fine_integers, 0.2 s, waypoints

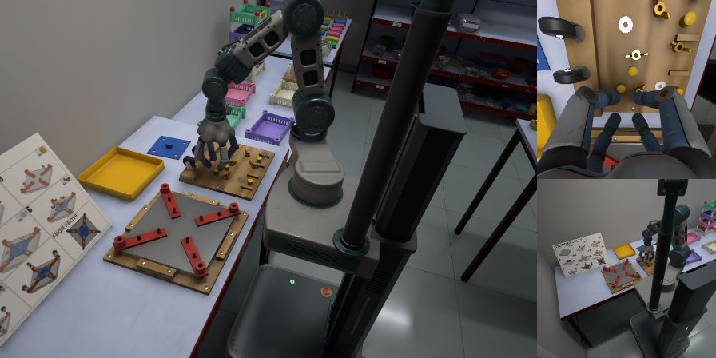R 386 -58 68, -1 1 -100, -72 70 1, 36, tips 0 -28 158, 28 0 157, 0 27 157, -27 0 157. Base. Camera 23 777 754, 17 -75 -63, -95 -29 9
38570,-5777,6849,12212,-28866,-139,3573,0,-2753,15752,2775,0,15693,0,2720,15726,-2707,0,15712,0,0,0

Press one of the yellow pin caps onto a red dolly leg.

39799,-7354,6688,11096,-29379,-30,3620,0,-2745,15754,2786,0,15689,0,2741,15738,-2658,0,15705,-4,0,-2
